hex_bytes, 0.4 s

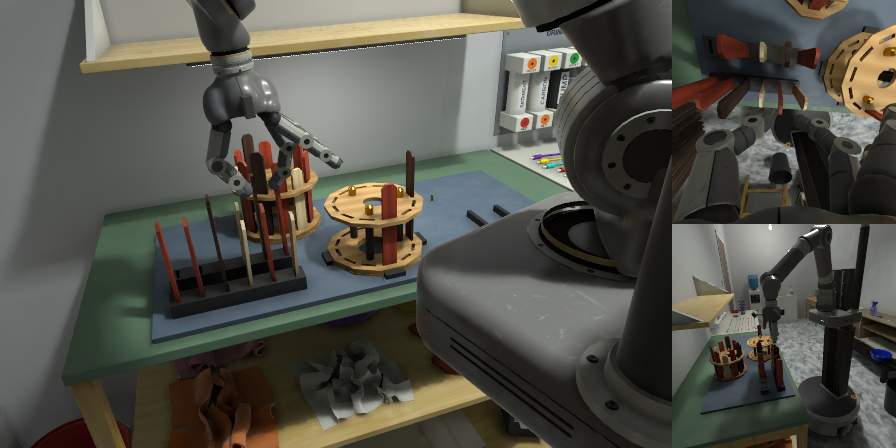R -143 291 730, 7 100 2, 93 -8 36, 27, tips 0 -26 176, 30 125 157, 0 24 178, -30 125 157. Base. Camera 521, -3 46 89, 100 6 0

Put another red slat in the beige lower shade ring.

8027DA8D67F17F689AD2E800800800800800800800800800800800800800800800
